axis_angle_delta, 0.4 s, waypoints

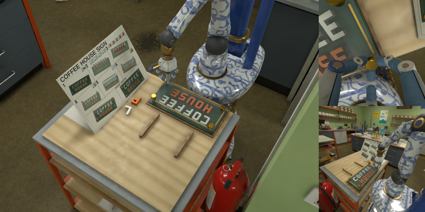R 297 -131 67, 1 2 -100, -82 -57 -2, 19, tips 0 -18 147, 15 9 146, -16 8 146. Base. Camera 1220 398 1209, -53 -33 -79, -54 84 1

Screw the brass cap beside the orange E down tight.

position: -0.2 0.0 0.0; rotation: -0.03 -0.02 1.00 14.5; gripper: 2.2; thumb: 0.0 -0.1 0.0; index: 0.1 0.1 0.0; middle: -0.2 0.1 0.0
base: 0.0 0.1 0.0
